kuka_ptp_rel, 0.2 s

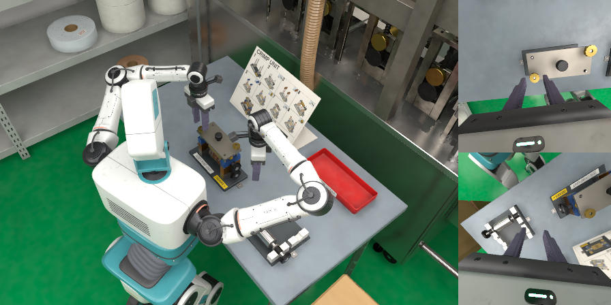R joints 131 48 -104 116 -58 94 -57, 358 -192 227, 0 0 -100, 84 54 0, 46. L joints 108 31 -86 95 107 -101 -130, 448 121 205, 0 0 -100, -28 -96 0, 46. Torso joints 337. Base. Camera -440 -624 1422, 53 36 -77, 57 -82 0

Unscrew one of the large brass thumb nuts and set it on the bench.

R: PTP_REL {A1 0.02, A2 0.09, A3 0.01, A4 0.08, A5 0.00, A6 0.00, A7 0.01}
L: PTP_REL {A1 -1.69, A2 0.43, A3 -0.56, A4 1.40, A5 -1.49, A6 1.46, A7 0.51}
